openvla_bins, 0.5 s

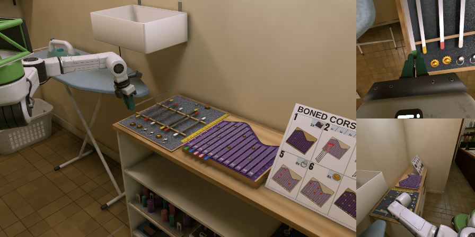R -222 -57 1540, 19 76 62, 72 31 -61, 10. Base. Camera 752, -3 -88 -48

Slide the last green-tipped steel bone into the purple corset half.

137 143 99 128 128 128 0 128 128 128
